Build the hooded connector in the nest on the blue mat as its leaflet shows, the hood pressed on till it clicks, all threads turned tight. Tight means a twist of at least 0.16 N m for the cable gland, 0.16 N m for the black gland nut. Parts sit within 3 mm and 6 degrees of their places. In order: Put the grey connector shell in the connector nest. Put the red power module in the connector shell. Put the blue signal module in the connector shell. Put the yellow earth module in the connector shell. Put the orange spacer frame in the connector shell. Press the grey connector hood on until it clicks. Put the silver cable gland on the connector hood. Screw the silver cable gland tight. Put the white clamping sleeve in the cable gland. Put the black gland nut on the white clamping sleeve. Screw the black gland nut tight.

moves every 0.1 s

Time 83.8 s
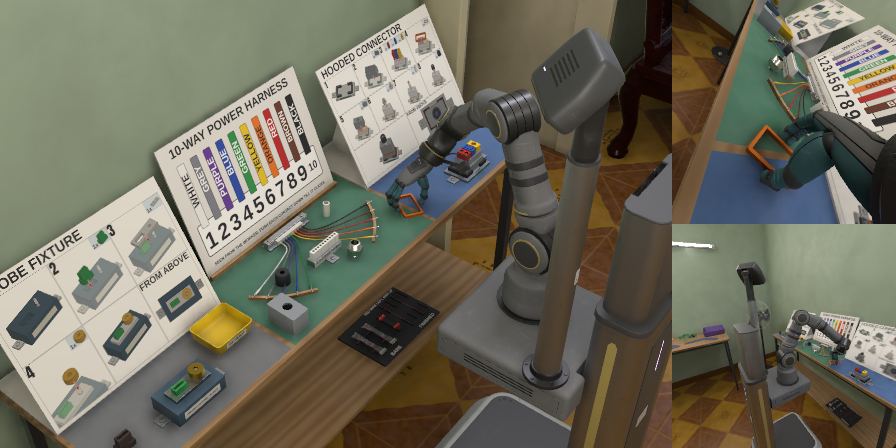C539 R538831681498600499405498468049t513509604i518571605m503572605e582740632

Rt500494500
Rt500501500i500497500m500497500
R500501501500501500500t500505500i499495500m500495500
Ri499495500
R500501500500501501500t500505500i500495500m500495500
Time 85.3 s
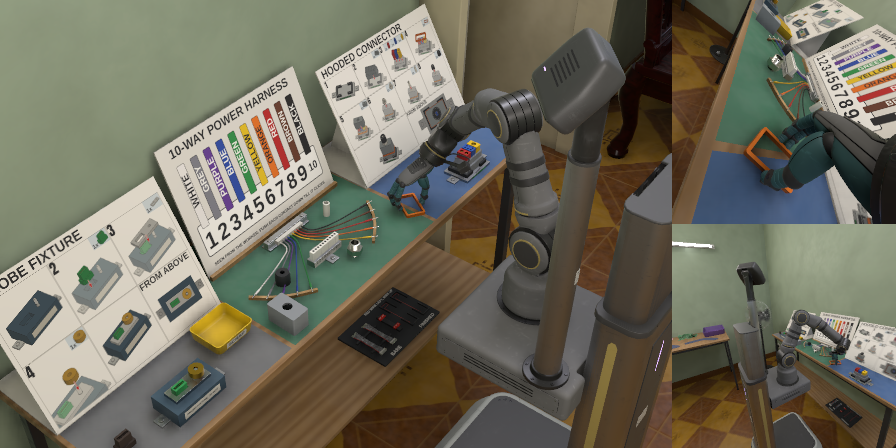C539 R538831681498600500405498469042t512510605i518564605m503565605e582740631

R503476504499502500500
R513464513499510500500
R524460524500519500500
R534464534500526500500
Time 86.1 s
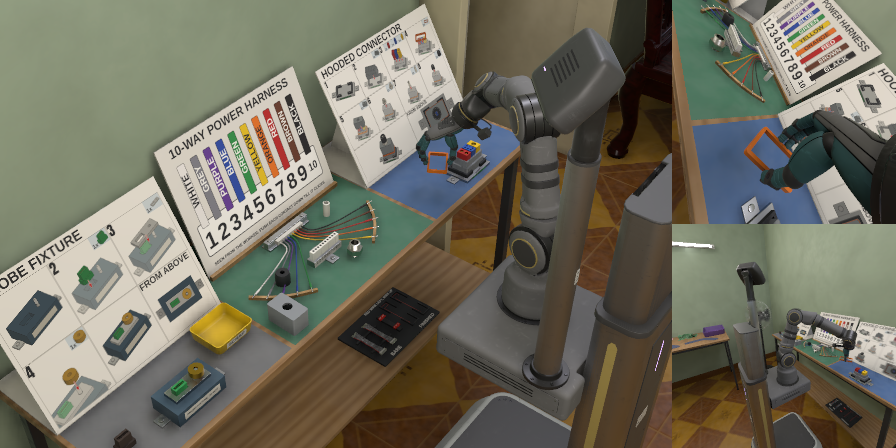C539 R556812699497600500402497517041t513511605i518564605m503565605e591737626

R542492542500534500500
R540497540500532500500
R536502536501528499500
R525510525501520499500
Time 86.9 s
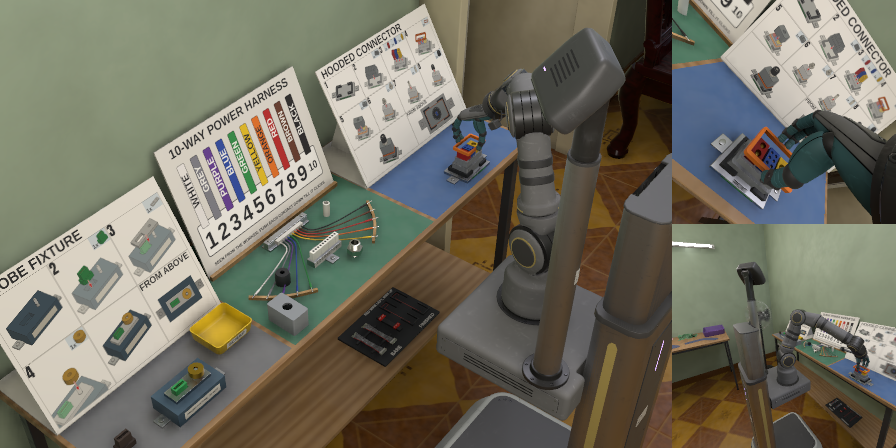C539 R574815717498600501422498563041t513511605i518564605m503565605e590738631

hold
hold
hold
R500500501
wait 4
R499501500500500499500
R499503500500499498500
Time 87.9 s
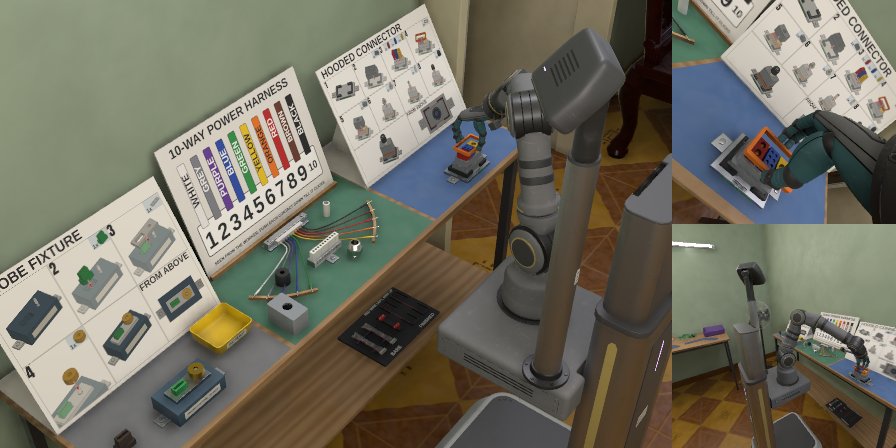C539 R574815717498600501422498563041t513511605i518564605m503565605e589738631

R499504500
R499505500
R499505500
R499506500
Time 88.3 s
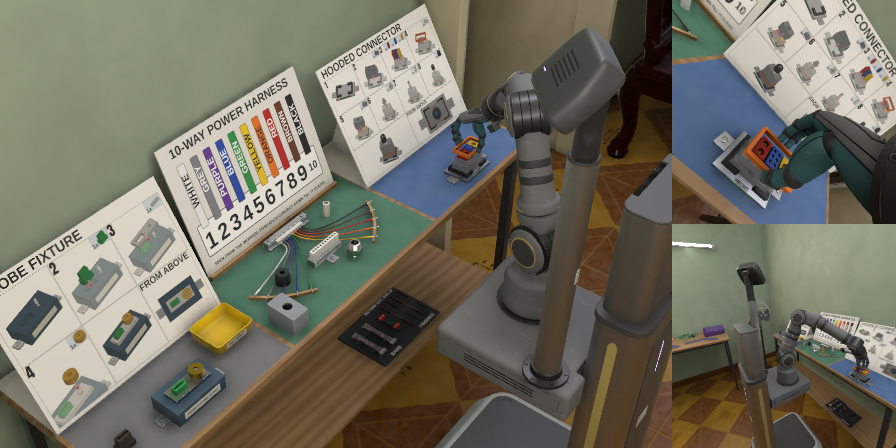C539 R574816717500600501422499562041t513511605i518564605m503565605e589739632

R500506501
R500506501
R500505501
R500505500
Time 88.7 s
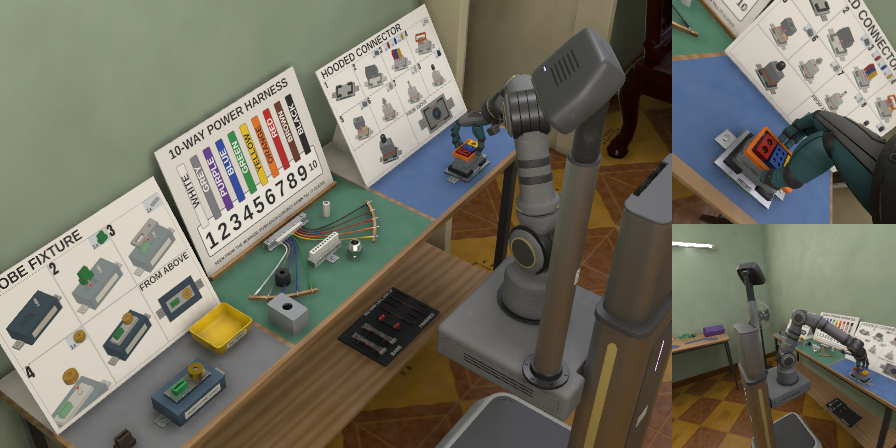C539 R574819717500600501421499562041t513511605i518564605m503565605e588739633

R500504501
R499504502
hold
R498501500
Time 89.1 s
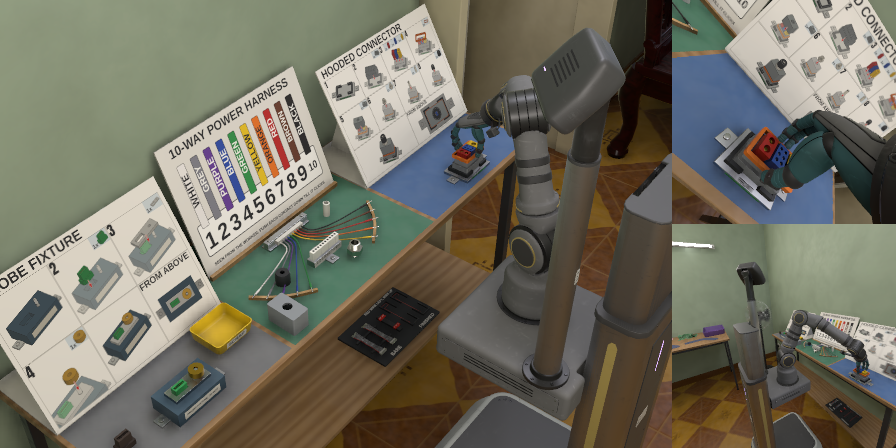C539 R574820718500600501422499562041t513510605i518564605m503565605e588740634

R499500498
hold
R501501498
R502501499
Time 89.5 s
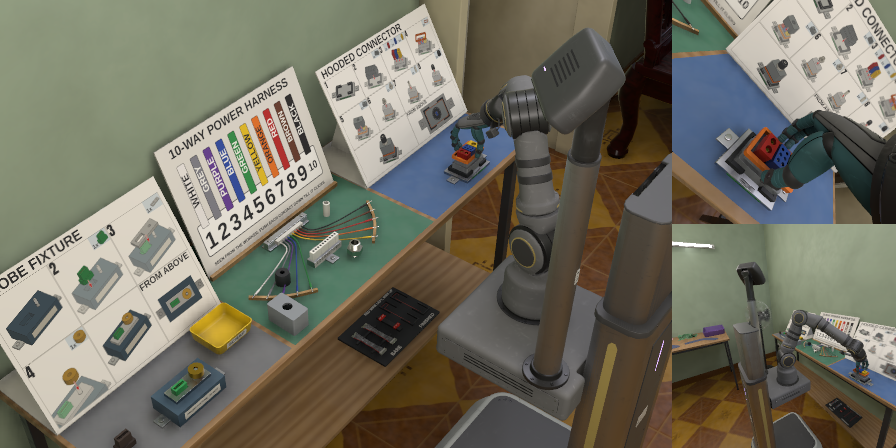C539 R574820717500600501422499562041t513511605i518564605m503565605e588739633

R502501500
R502500502
hold
R500500502
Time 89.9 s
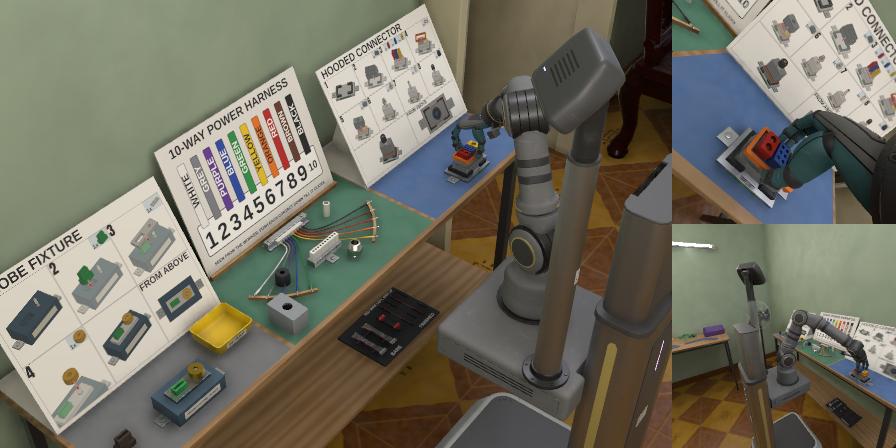C539 R575820717500600501422499562041t513511605i518565605m503565605e588739633

R499500502
R498501502
R498501501
R498500499
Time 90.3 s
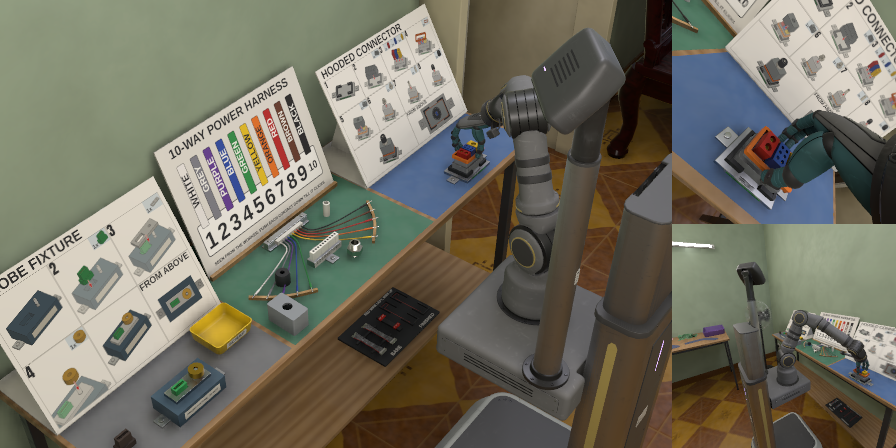C539 R574821718500600501422499562041t513511605i518565605m503565605e588740634

R498500498
R499500498
R500501499
R501501501
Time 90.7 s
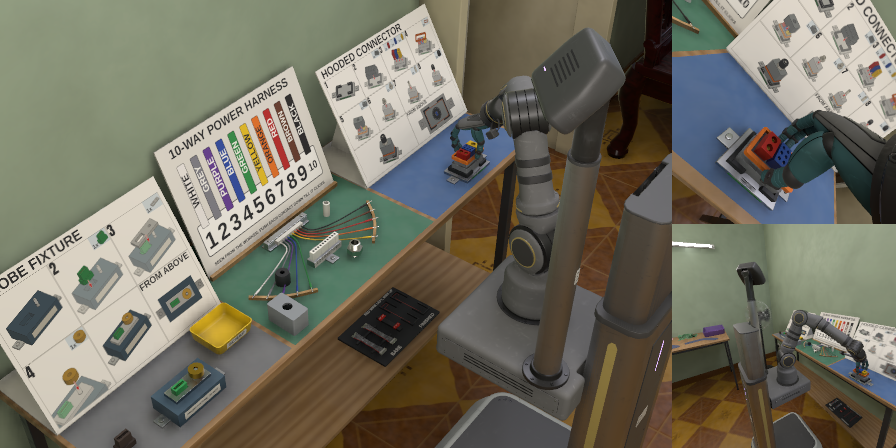C539 R574821717500600501422499562041t513511605i518565605m503565605e588739633

R501503501
R500504501
R500506500
R500506500
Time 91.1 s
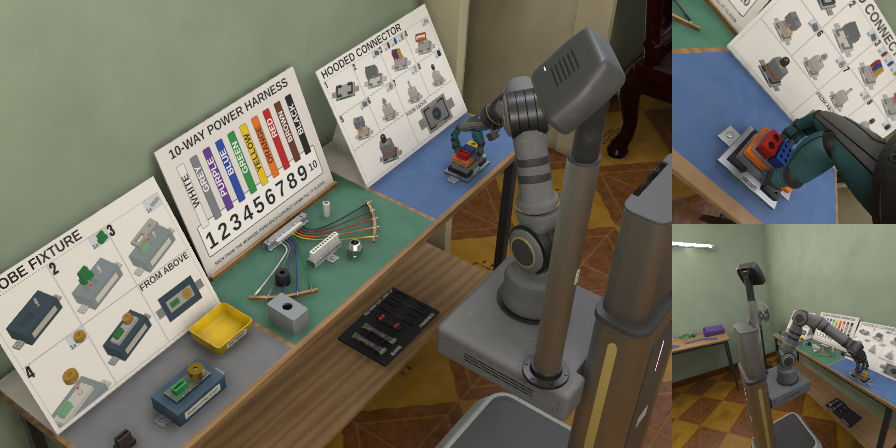C539 R574822717500600501422499562041t513511605i518565605m503565605e588740634

R500506500
R500505501
hold
hold
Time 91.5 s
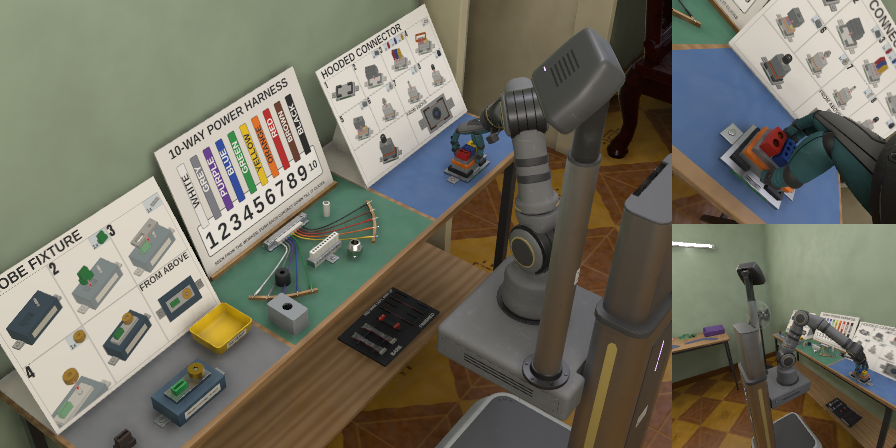C539 R574824717500600501422499562041t513511605i518565605m503565605e587740635

R500501500
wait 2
Rt501509499i499494499
R500500500499499500500t500503500i500498500m500499500
Rt500499500i500501500m500501500
R500497501500500500500t500499500i500501500m500502500
R500487501t500498500i500502500m500502500
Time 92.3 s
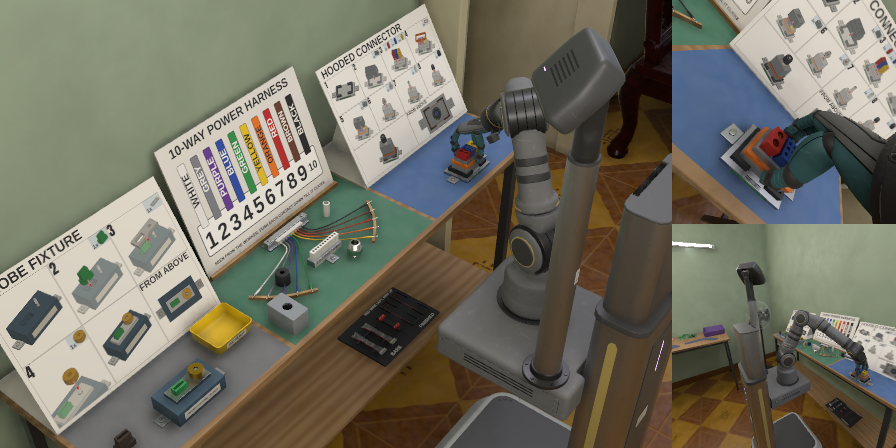C539 R574824717500600501421499561044t513509605i518566606m503567606e587740635

R499473499t500498500i500502500m500503500
R494459493500498500500t500495500i500507500m500506500
R487454485500495500500t500490500i500511500m500511500
R475464470499489500500t500489500i500513500m500512500
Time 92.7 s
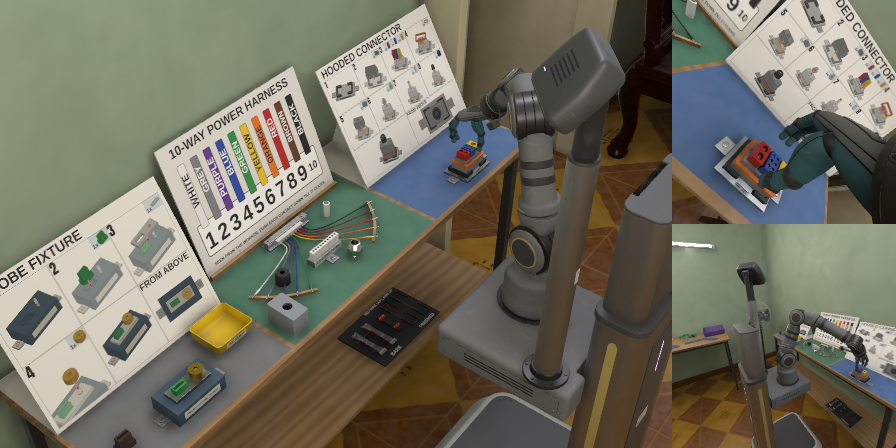C539 R572812715499600501420499560056t513504605i518573606m503573606e591737628

R463480456499484500500t500493500
R456493446499481500500
R454498444500480500500
R454500444500480500500
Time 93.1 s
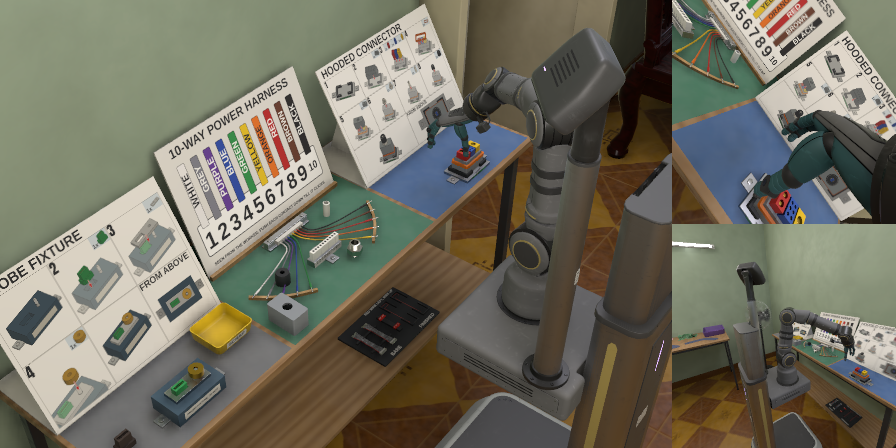C539 R559806698499600501409499542072t513497605i518582606m503581606e599735617

R453501444499480500500
R453502444499480500500
R454503443499480500500
R454503443499480500500
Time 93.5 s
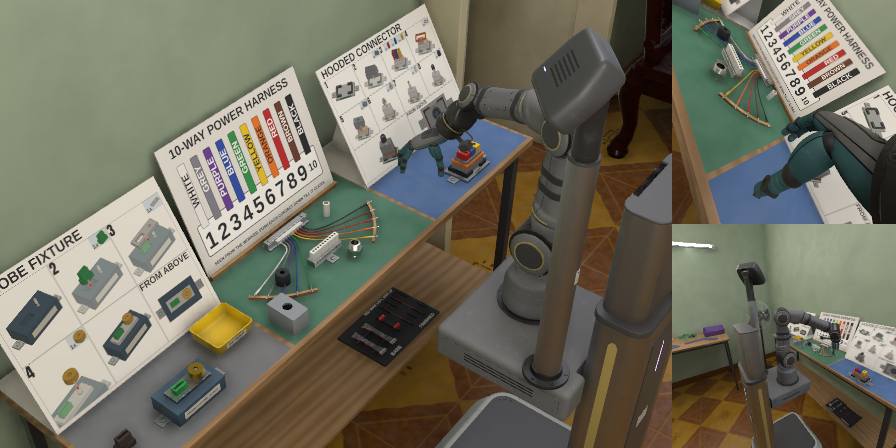C539 R542807677500600501402499519072t513497605i518582606m503581606e604735611

R454503444499480500500
R453503444499480500500
R453503444499480500500
R454503444499481500500
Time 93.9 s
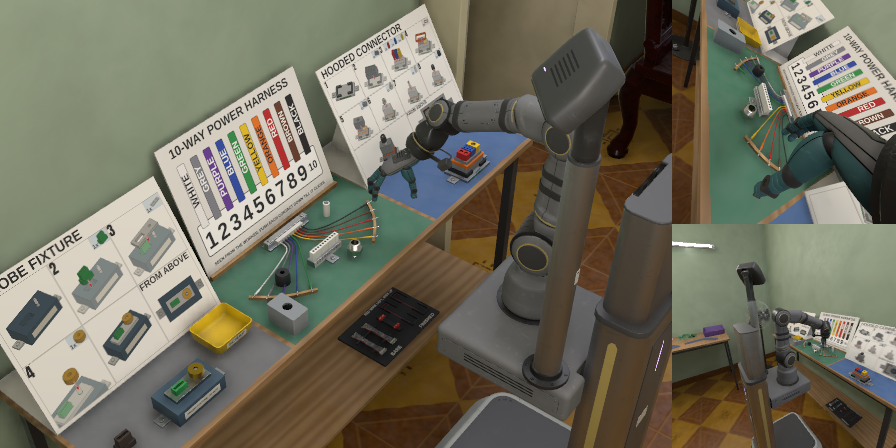C539 R526808657500600501400500494072t513497605i518582606m503581606e604735610

R454504444500481500500
R454504444500480501500
R454505444499480501500
R453505445499480501500
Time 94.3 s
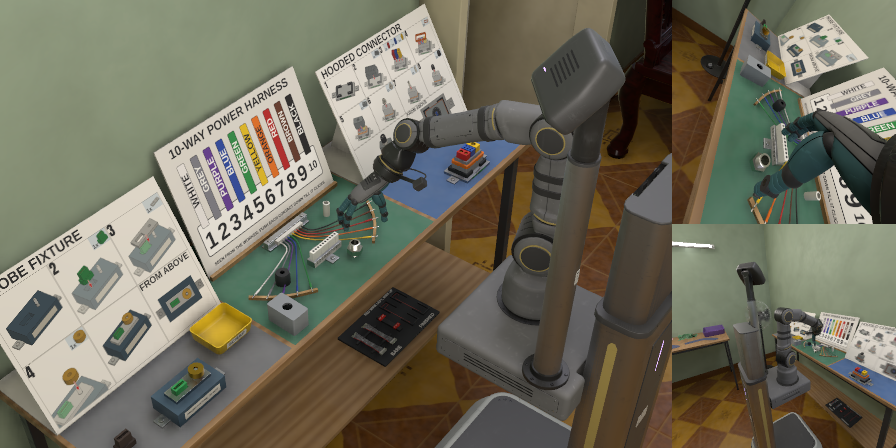C539 R510810636500600501405500470072t513497605i518582606m503581606e598734612

R453505445499480500500
R453506445499480500500
R454506444499481501500
R454507444499481501500
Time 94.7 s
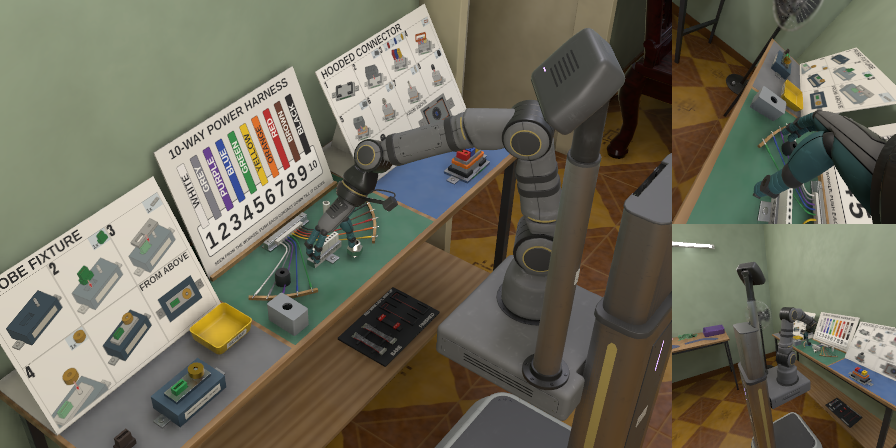C539 R493812616501600500415501448072t513497605i518582606m503581606e584736614

R454508445500481501500
R457509449500481501500
R461510454500483501500
R470510465499487501500
